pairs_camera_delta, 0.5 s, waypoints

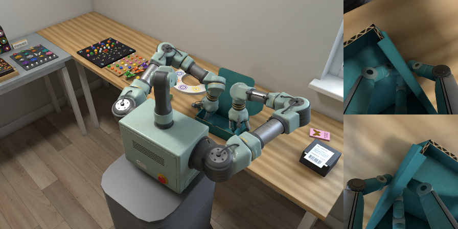R 324 82 1418, 10 78 62, -78 -32 53, 9, tips 0 -25 145, 5 -3 146, -5 -3 146. L 174 13 1510, -14 64 75, -77 -55 32, 8, tips 0 21 146, 7 -3 142, -7 -3 142. Base. Camera 1032, -3 -75 -66

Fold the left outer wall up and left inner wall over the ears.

R: position x=+1 y=+4 z=+1 rotation rx=+0.0 ry=-0.1 rz=+0.3 grip=+6 thumb thumb_x=+0 thumb_y=-4 thumb_z=+0 index index_x=+4 index_y=+2 index_z=+0 middle middle_x=-4 middle_y=+2 middle_z=+0 | L: position x=+1 y=+1 z=+0 rotation rx=-0.1 ry=+0.2 rz=+0.0 grip=+29 thumb thumb_x=+0 thumb_y=+5 thumb_z=+1 index index_x=+18 index_y=-11 index_z=+5 middle middle_x=-17 middle_y=-10 middle_z=+5 | base forward=+0 left=+0 turn_left=+0.0
